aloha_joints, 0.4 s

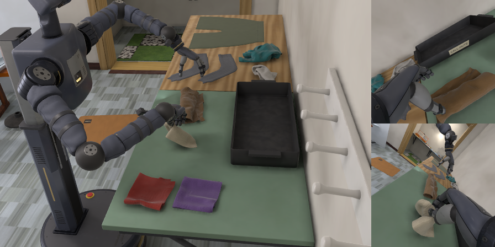R joints 53 35 -63 98 95 -54 -44, 488 -10 110, 1 28 -96, 3 96 28, 0, tips 18 48 121, 17 62 126, 3 54 124, -13 51 122, -28 54 109. L joints 108 82 -122 112 72 -38 42, 512 366 152, 2 -21 -98, -100 0 -2, 88, tips 15 5 124, 21 -98 125, 4 -98 125, -13 -99 121, -27 -97 106. Torso joints 704. Base. Camera 801 -1345 1019, -16 82 -55, 99 15 -6
[1.881, 1.436, -2.121, 1.952, 1.257, -0.671, 0.732, 0.92, 0.015, 0.005, 0.124, 0.021, -0.098, 0.125, 0.004, -0.098, 0.125, -0.013, -0.099, 0.121, -0.027, -0.097, 0.106, 0.921, 0.619, -1.100, 1.704, 1.661, -0.942, -0.776, 0.00, 0.018, 0.048, 0.121, 0.017, 0.062, 0.126, 0.003, 0.054, 0.124, -0.013, 0.051, 0.122, -0.028, 0.054, 0.109, 0.704, 0.000, 0.000, 0.000]

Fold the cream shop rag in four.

[1.880, 1.436, -2.121, 1.951, 1.257, -0.670, 0.732, 0.92, 0.015, 0.004, 0.124, 0.021, -0.098, 0.125, 0.004, -0.098, 0.125, -0.013, -0.099, 0.121, -0.028, -0.098, 0.105, 0.836, 0.686, -1.046, 1.709, 1.752, -0.923, -0.909, 0.00, 0.020, 0.075, 0.105, 0.020, 0.035, 0.115, 0.004, 0.048, 0.121, -0.013, 0.051, 0.122, -0.028, 0.054, 0.109, 0.704, 0.000, 0.000, 0.000]
